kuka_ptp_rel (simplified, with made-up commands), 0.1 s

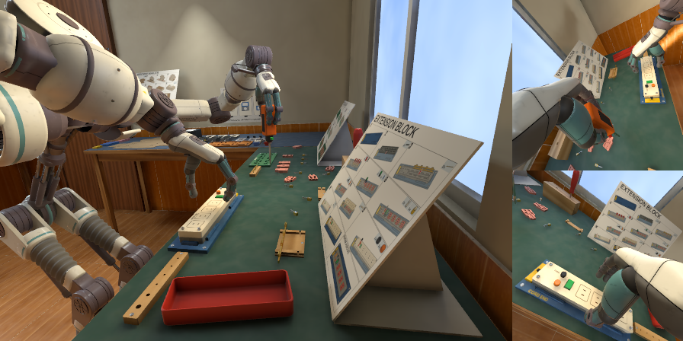R joints -27 141 61 132 59 -66 95, 629 -44 82, -1 0 -100, 99 12 -1, 79, tips 22 8 153, 30 108 155, 6 108 154. L joints 110 64 -49 108 96 -81 -7, 703 288 241, -1 0 -100, -64 77 1, 36, tips 22 -29 153, 30 -85 154, 6 -86 154. Torso joints 277. Base. Camera 975 -629 329, -32 90 -28, 95 32 -6

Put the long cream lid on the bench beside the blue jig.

R: PTP_REL {A1 -0.49, A2 0.06, A3 -0.38, A4 0.09, A5 -0.88, A6 0.08, A7 0.48}
R: GRIP(74.1)
R: SET_thumb({thumb_x 0.0, thumb_y 5.0, thumb_z 0.0})
R: SET_index({index_x 0.0, index_y -2.8, index_z 0.0})
R: SET_middle({middle_x 0.0, middle_y -2.0, middle_z 0.0})
L: GRIP(21.0)
